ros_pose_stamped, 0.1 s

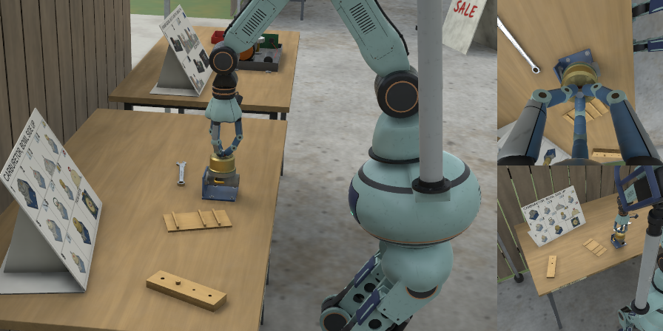R 415 3 128, 0 -1 -100, -66 75 0, 8, tips 0 -13 146, 10 6 146, -11 6 146. Base. Camera 198 1832 852, 7 -92 -38, -99 -10 4
pose: {position: {x: 0.4154, y: 0.0028, z: 0.1280}, orientation: {x: 0.354, y: -0.935, z: 0.003, w: 0.003}}
gripper: {position: 0.0084}
thumb: {thumb_x: 0.0000, thumb_y: -0.0125, thumb_z: 0.1463}
index: {index_x: 0.0104, index_y: 0.0060, index_z: 0.1464}
middle: {middle_x: -0.0105, middle_y: 0.0060, middle_z: 0.1460}
base: {forward: 0.0000, left: 0.0000, turn_left: 0.000}

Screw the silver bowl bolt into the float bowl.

pose: {position: {x: 0.4154, y: 0.0029, z: 0.1270}, orientation: {x: 0.166, y: -0.986, z: 0.002, w: 0.003}}
gripper: {position: 0.0000}
thumb: {thumb_x: 0.0000, thumb_y: -0.0061, thumb_z: 0.1432}
index: {index_x: 0.0024, index_y: 0.0014, index_z: 0.1420}
middle: {middle_x: -0.0034, middle_y: 0.0021, middle_z: 0.1419}
base: {forward: -0.0002, left: 0.0000, turn_left: 0.000}
